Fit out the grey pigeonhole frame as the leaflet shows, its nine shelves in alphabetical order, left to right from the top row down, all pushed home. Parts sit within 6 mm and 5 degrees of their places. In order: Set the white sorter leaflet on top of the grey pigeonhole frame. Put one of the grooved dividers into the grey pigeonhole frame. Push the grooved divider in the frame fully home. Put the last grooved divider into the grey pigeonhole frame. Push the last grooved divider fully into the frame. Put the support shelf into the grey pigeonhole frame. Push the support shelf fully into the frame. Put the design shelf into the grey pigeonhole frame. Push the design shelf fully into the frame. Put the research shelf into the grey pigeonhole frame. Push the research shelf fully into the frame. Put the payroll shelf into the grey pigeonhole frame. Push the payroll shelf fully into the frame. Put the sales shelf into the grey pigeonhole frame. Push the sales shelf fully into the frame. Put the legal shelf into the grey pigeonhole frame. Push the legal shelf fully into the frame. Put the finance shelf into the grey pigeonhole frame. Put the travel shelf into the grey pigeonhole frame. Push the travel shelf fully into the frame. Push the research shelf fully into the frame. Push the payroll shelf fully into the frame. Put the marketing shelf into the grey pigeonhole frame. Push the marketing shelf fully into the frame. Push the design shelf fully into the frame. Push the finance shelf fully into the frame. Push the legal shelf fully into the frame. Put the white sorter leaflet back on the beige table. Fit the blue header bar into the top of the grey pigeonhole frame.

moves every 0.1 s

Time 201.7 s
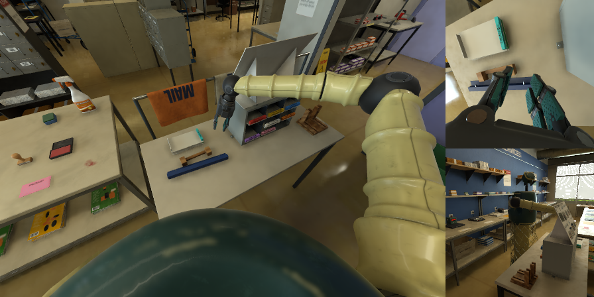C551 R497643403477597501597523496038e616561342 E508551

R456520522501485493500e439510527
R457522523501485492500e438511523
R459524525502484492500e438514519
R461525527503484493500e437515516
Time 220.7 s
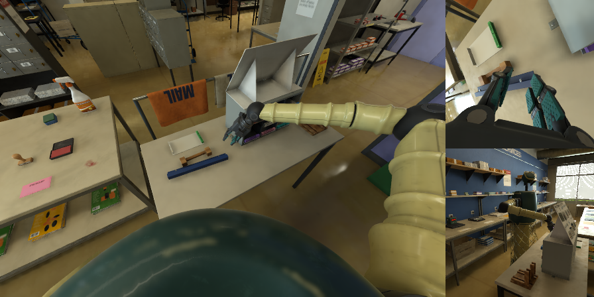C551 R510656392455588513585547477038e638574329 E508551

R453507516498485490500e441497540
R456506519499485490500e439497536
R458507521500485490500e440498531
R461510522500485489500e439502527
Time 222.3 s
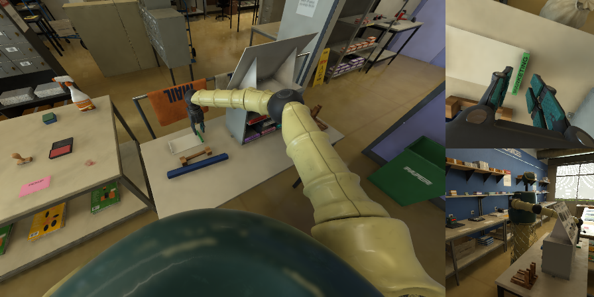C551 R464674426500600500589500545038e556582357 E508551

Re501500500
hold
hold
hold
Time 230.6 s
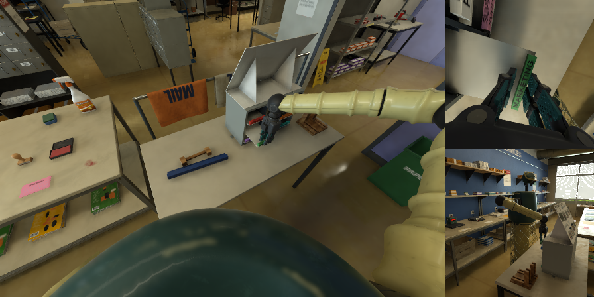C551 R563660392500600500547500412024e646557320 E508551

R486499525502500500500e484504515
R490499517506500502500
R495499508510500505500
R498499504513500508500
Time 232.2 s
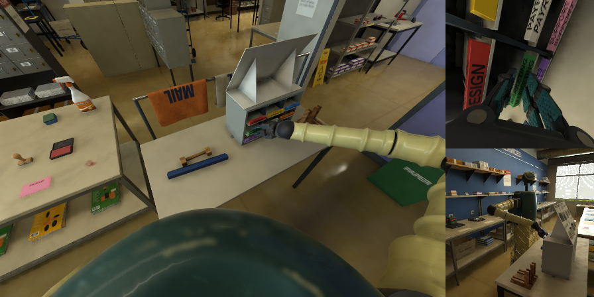C551 R554659410464565567531576443024e665584300 E508551

R498499504512500506500e508547479
R497499505508500504500e503535487
R496499507e499520496
R496500505
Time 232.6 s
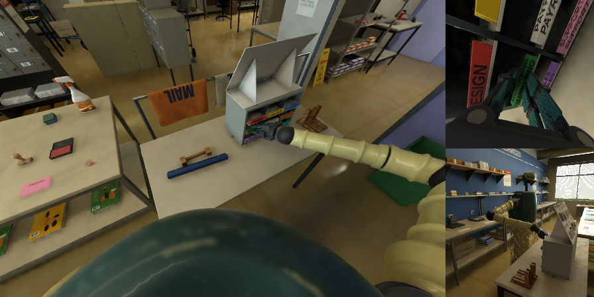C551 R552658412459552575525585454024e666598295 E508551

hold
hold
R504494493e506509487
R510488483e512513475
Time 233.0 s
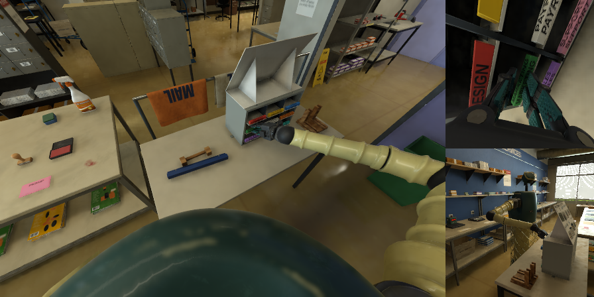C551 R553658412460552575525585454024e667599293 E508551

R514487475500500500500
R512485476498500499500
R506481487494500497500
R499476498490500494500
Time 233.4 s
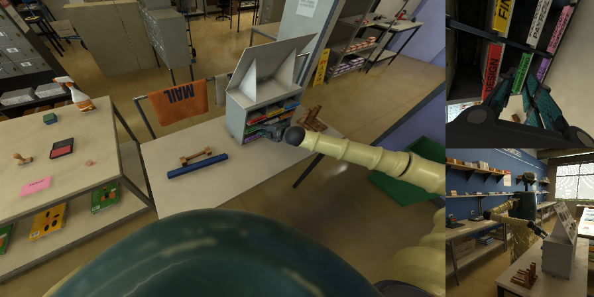C551 R558650403461556573526583451024e672595286 E508551

R496471504487500492500
R494469506485500492500
R492476511488500494500
R489487517493500496500
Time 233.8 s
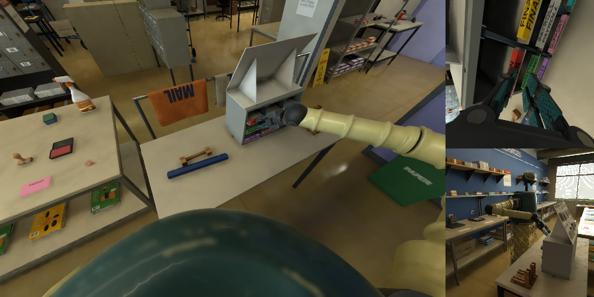C551 R556638405467571562533570437024e668580296 E508551

R490496519496500498500
R492499516
R493499512
R494499510
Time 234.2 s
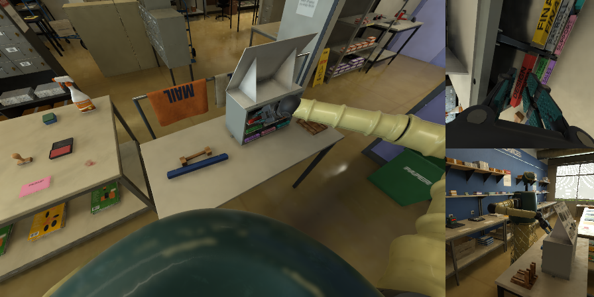C551 R552637412468574559535567434024e663577303 E508551

R495499507
R498500503
Re500505500
hold
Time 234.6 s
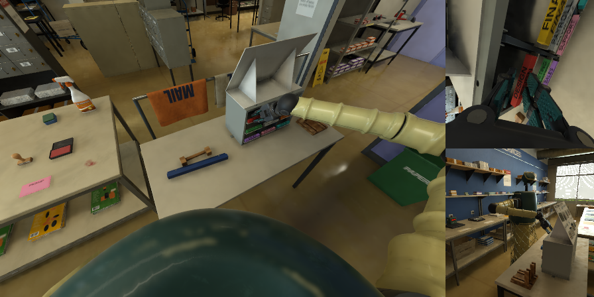C551 R551637414469575559535567434024e662578305 E508551

hold
R502492496
R506484489
R510482480
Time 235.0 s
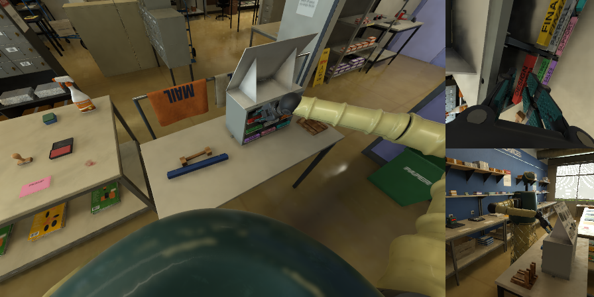C552 R553634411469574559535567434024e664576301 E508551

R513486477
R519493488
R523501502
R529508514e508505488
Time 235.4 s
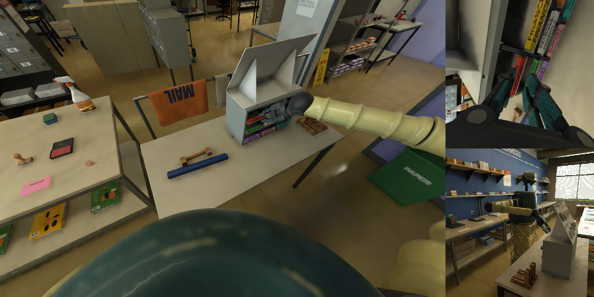C551 R561631406468574559534567435024e669574294 E508551

R537511521
R542511522
R542510521
R534508519
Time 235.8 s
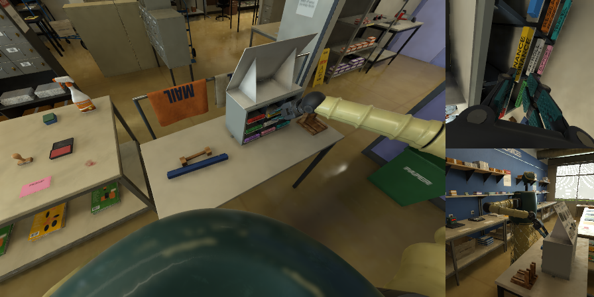C551 R579636416468574559534567434024e672576289 E508551

R523506517e501505498
R507503519
R495502520
R490500518
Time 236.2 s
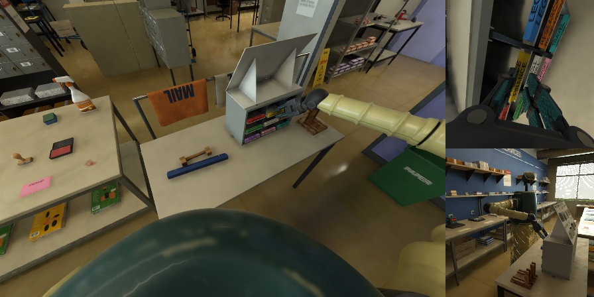C551 R583637424468574559535567434024e670577292 E508551

R492500513
R493499510
R495499510
R496500506
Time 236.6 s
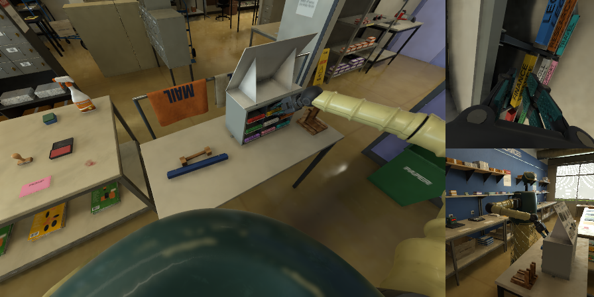C551 R581637429468574559535567434024e667576297 E508551

R498500503
hold
hold
R502492496
R506484488
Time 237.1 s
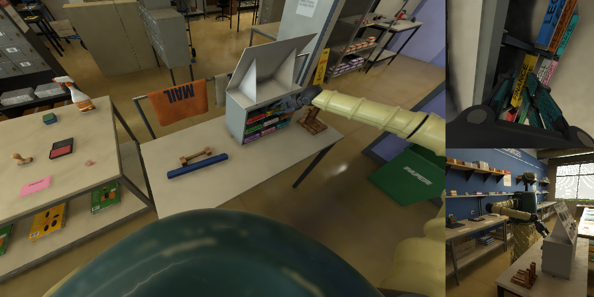C551 R581636429468574559535567434024e667575296 E508551

R510482480e513498479
R513486477e514500476
R518494487
R523500502
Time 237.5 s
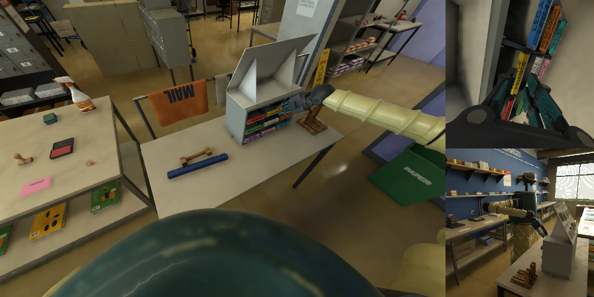C551 R586631421469574560534567435024e672575288 E508551

R529507515
R536510522
R541511522e500507500
R542511520e500509500
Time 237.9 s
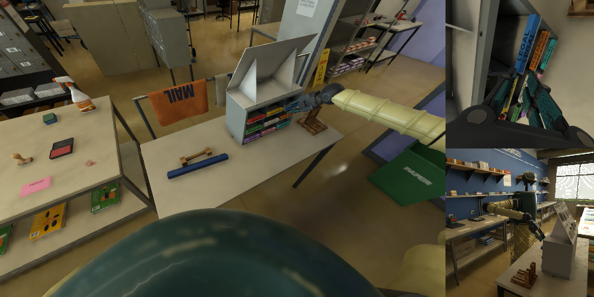C551 R603634429468574559535567434024e673576287 E508551

R535508518e499507502
R524506518e497505505
R507503519e493505512
R494500521
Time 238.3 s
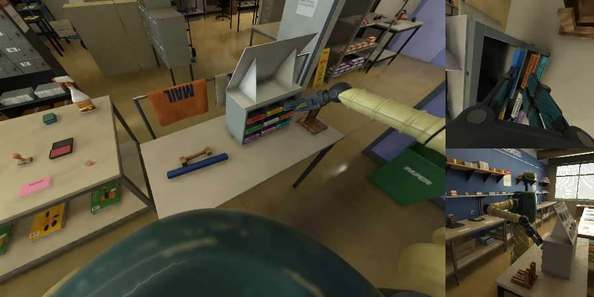C551 R614637437468574559534567434024e671579290 E508551

R490500518
R492500513
R493498510
R494499510
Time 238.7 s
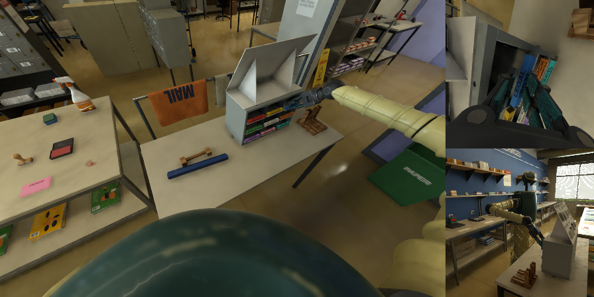C551 R611638443468574559534567434024e667579296 E508551

R495500506
hold
R498500502
hold
R498499501
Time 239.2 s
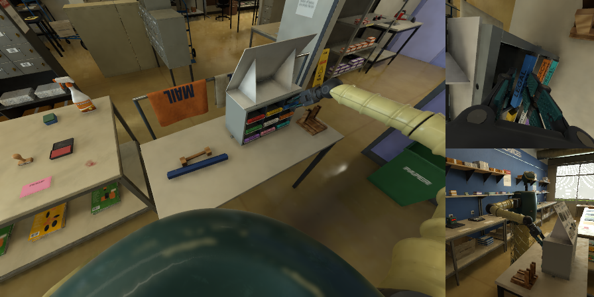C551 R610638445469574559535567434024e666579298 E508551

R502492495
R506483487501500500516
R511480477
R511478474e515495475
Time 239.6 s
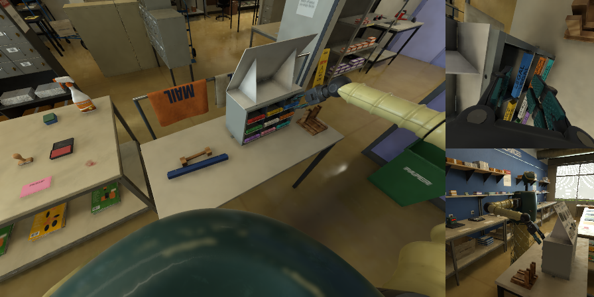C551 R614631438469574560535567435040e670576292 E508551

R505471479498499501500e510495482
R495462487497498501500
R486454495496498501500
R482449499495498501500
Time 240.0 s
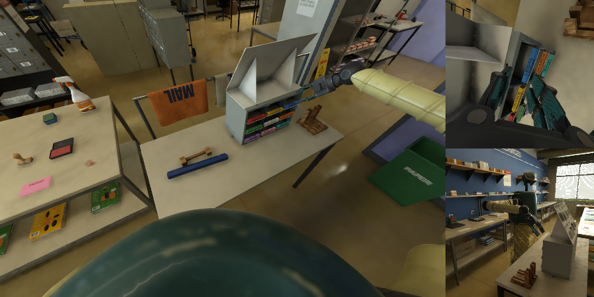C551 R612616433467575557535566433040e672571287 E508551

R481447501495497501500e491481514
R481449503495497501500e489484517
R481451504495498501500e488481517
R480449504496498501500e487478517
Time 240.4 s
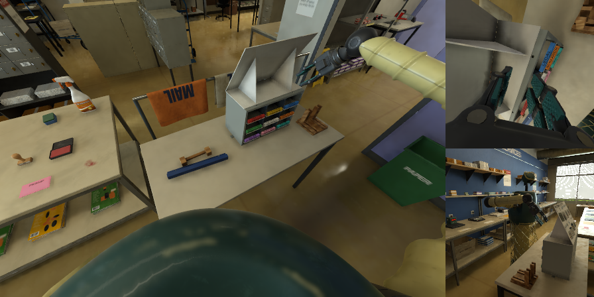C551 R603591434463579549536561429040e668562293 E508551

R480449503496498500500e486477516
R480448503496498500500e484478518
R481448503496498501500
R482450503496498501500
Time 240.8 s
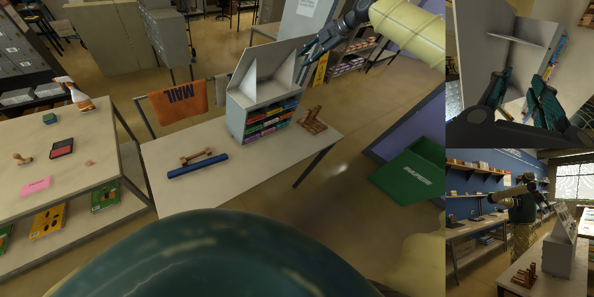C551 R595568435461581543538557427040e662552301 E508551

R482449503496498500500e480475517
R481449502496498500500e478476519
R481451502496498500500e478476516
R482455503496498500500e477477516
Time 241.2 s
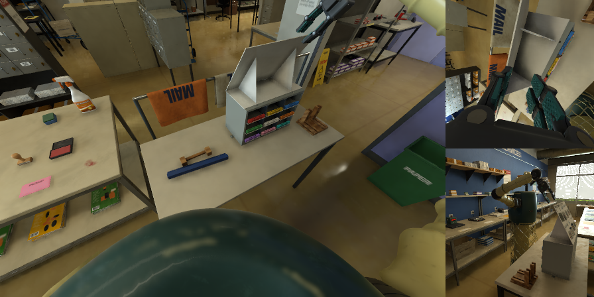C551 R587546436459584537540552425040e653541309 E508551

R483467504497498500500e479483515
R484481505498499501500
R488495505
R493504504500500500500
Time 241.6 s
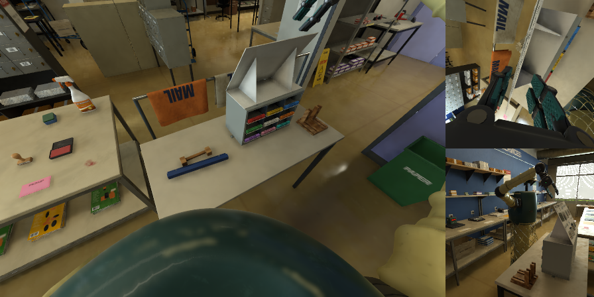C551 R582540439458584534541551424040e645535314 E508551

R496506502
R497504501
hold
hold
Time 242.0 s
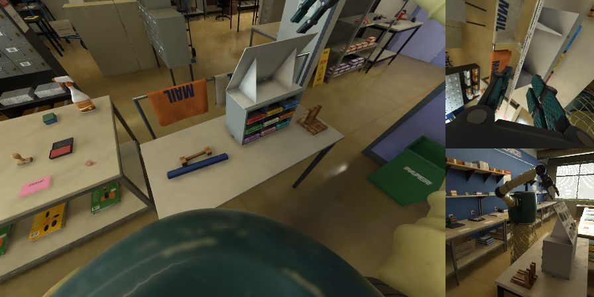C551 R581541439458584534541551424040e645536315 E508551

R500500500
R500500500
R499501501
R494509503
